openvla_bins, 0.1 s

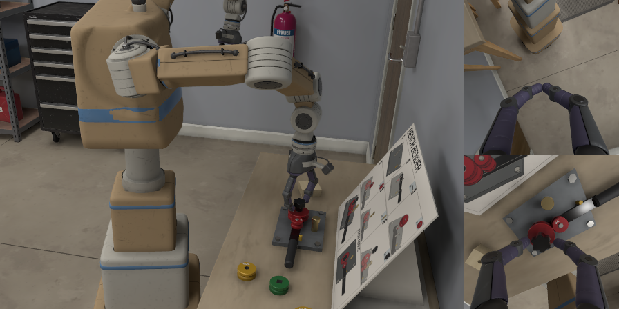R 171 122 1304, -2 90 44, -73 29 -62, 39, tips 0 -28 146, 0 28 147. L -25 -307 1863, -15 96 23, -86 -24 46, 0, tips 0 8 145, 0 -5 146. Base. Camera 1599, 1 -90 -43

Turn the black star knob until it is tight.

128 128 128 129 92 111 80 128 128 128 128 128 128 128 128 128 128 128 128 0 128 128 128 128 128 128 128 128 128
